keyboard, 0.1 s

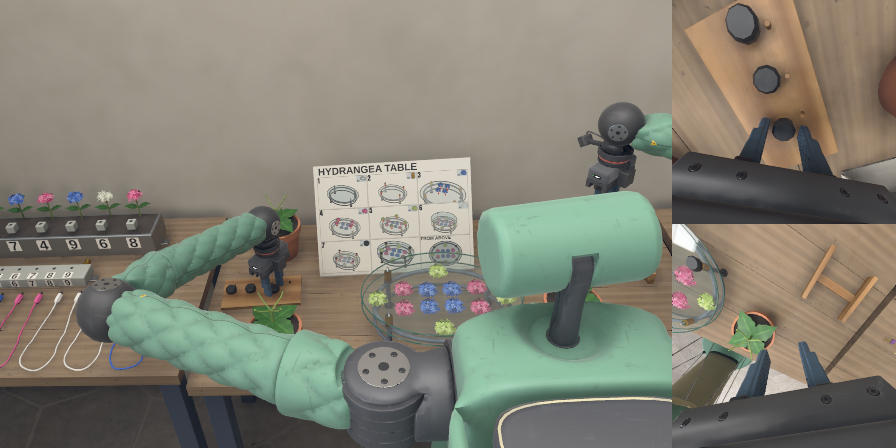R 535 865 1181, 0 100 0, 77 0 64, 39. L -248 1144 1289, 0 100 0, 56 0 83, 39. Camera 1168, -4 59 81, 100 7 0

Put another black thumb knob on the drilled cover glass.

L> i1 x39
